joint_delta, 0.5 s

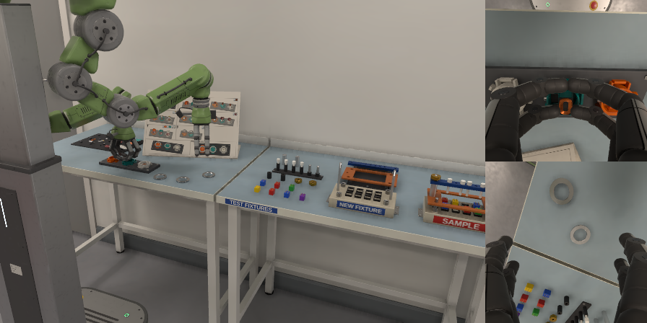R joints 30 -36 76 71 123 145 65, 372 -367 135, 0 0 -100, 89 46 0, 126, tips 18 -74 147, 18 74 147, -18 74 147, -18 -74 147. L joints -38 -5 15 98 128 137 76, 358 -21 31, 0 0 -100, 1 100 0, 0, tips 19 8 130, 18 -5 130, -18 -14 131, -18 13 131. Torso joints 765. Base. Camera -878 -1041 612, 87 35 -36, 38 -92 1

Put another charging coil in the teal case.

R500499500500500500500500 L508511493484511500508501t500498499i500502499m500503499r500497498 B500500500
